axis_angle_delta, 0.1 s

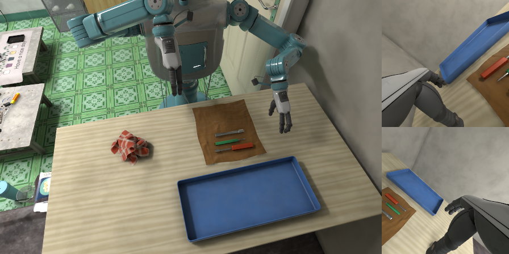R 527 -81 341, 0 0 -100, 100 3 0, 94, tips 15 -8 124, 21 100 125, 4 102 125. L 584 315 90, 17 3 -99, -98 -11 -17, 88, tips 15 3 125, 21 -98 126, 4 -102 125. Base. Camera 1062 -99 877, -54 6 -84, 15 99 -2

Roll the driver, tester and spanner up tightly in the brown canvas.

right position: 2.4 1.7 -4.4; rotation: 0.01 -0.03 1.00 2.6; gripper: 6.9; thumb: 0.0 1.4 0.0; index: 0.0 -1.3 0.0; middle: 0.0 -1.2 0.0
left position: 3.9 -3.1 -1.5; rotation: 0.01 0.45 -0.89 9.4; gripper: 7.0; thumb: 0.0 -1.0 0.0; index: 0.0 0.9 0.0; middle: 0.0 1.2 0.0
